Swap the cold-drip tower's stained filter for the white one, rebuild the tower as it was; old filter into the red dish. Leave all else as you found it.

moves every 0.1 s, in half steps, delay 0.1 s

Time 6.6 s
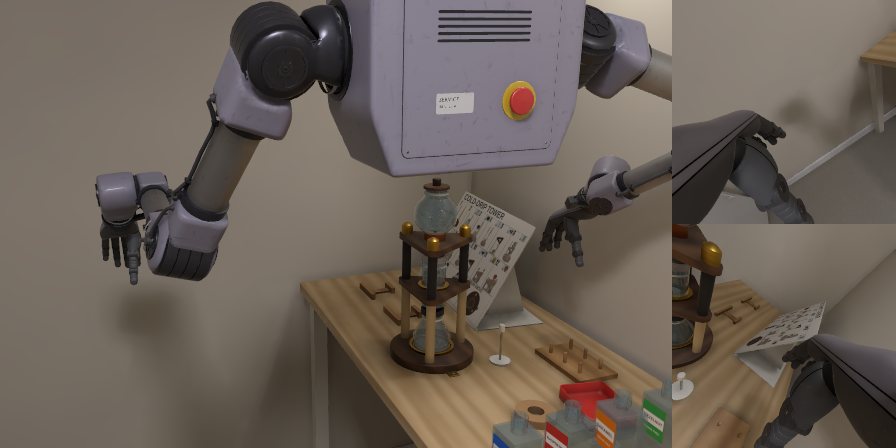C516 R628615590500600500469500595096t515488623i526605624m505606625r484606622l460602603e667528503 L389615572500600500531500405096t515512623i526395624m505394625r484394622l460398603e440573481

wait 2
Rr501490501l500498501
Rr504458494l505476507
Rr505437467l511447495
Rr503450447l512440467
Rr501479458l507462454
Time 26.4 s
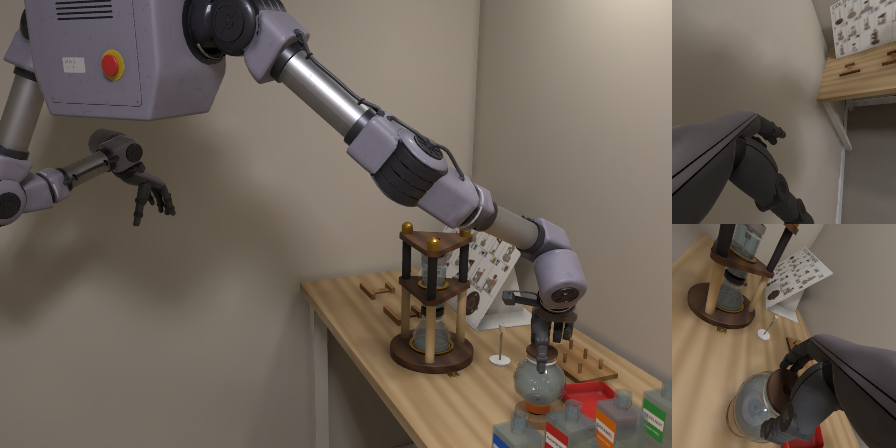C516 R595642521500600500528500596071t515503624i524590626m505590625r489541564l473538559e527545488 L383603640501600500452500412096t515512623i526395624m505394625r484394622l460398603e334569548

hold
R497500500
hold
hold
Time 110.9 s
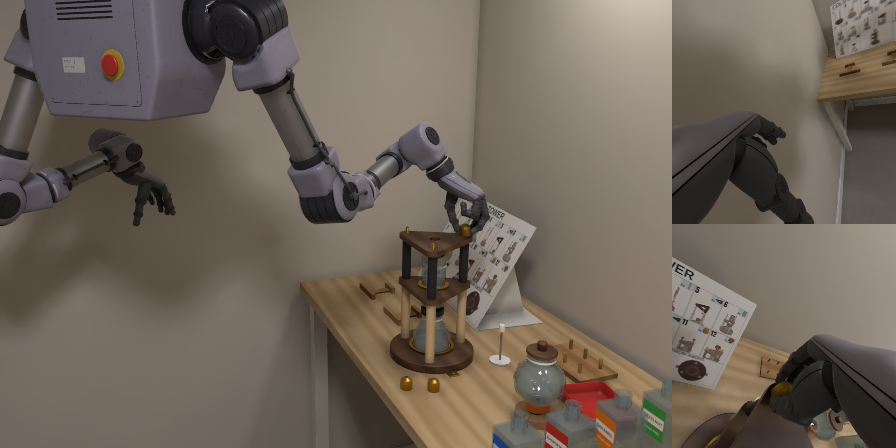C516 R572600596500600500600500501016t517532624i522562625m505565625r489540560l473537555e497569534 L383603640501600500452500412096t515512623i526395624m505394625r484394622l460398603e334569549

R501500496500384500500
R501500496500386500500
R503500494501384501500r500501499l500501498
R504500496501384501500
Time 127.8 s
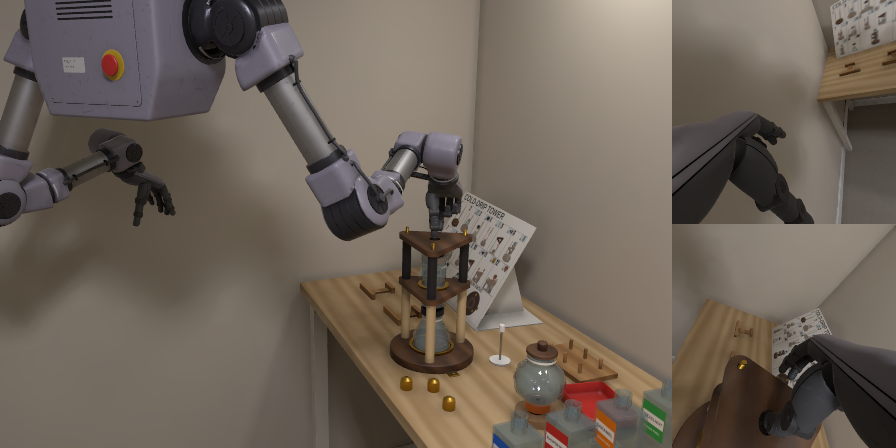C516 R556603598500600500521500598055t515512624i524582625m505582625r489540566l473538560e507566509 L383603640501600500452500412096t515512623i526395624m505394625r484394622l460398603e334569548

R500506500500502500500t500505500i499493500m500491500
Rt500504500i500495500m500495500
Rt500503500i500496500m500496500
Rt500498500i500496500m500501500
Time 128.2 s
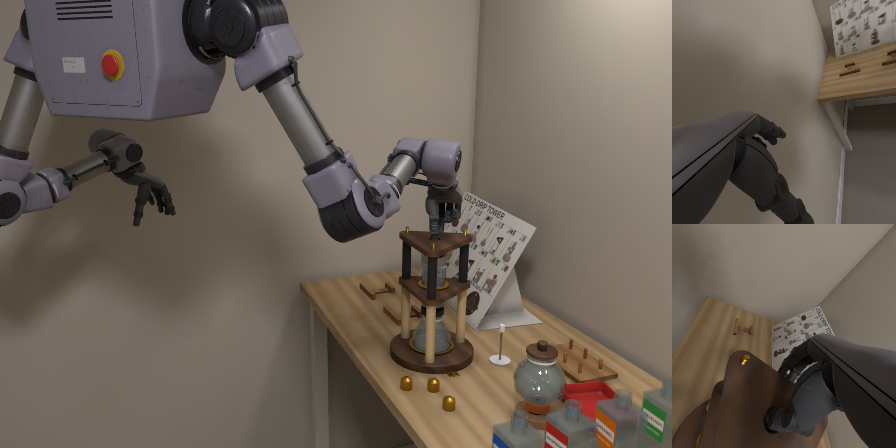C516 R556605598500600500522500598043t515517624i523576625m505574625r489540566l473538560e506567509 L383603640501600500452500412096t515512623i526395624m505394625r484394622l460398603e334569548

hold
Rt500502500i500500501m500499500
Rt501515498i500496499m500493498r500500498l500500498
Rt502525495i499491498m500488497r500500497
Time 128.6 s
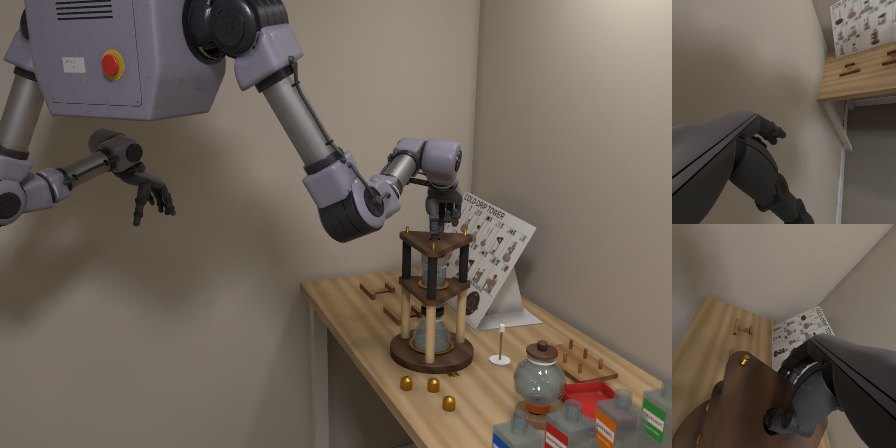C516 R556605598500600500522500598043t515516624i523574625m505575625r489540566l473538560e506567509 L383603640501600500452500412096t515512623i526395624m505394625r484394622l460398603e334569548

Rt502528493i499487497m500486496r500500497l500500497
R500500500r500500497
Rt503528492i499486497m500485495r500500497l500500498
R500494500r500500497l500500498
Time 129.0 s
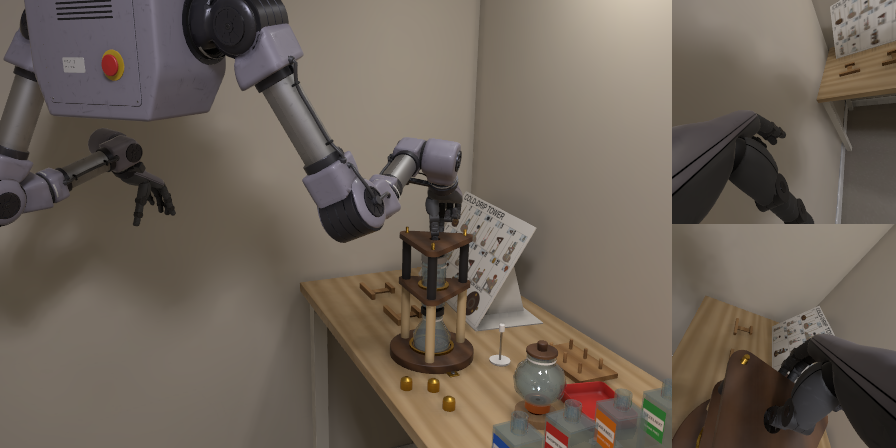C516 R556605598500600500522500598038t515520624i523573625m505573625r489540562l473538557e506567509 L383603640501600500452500412096t515512623i526395624m505394625r484394622l460398603e334569548

R500480500r500501497l500500498
R500466500
R500458500r500501498l500501498
R497454511499502501500t503526493m500485496r500501498l500501498
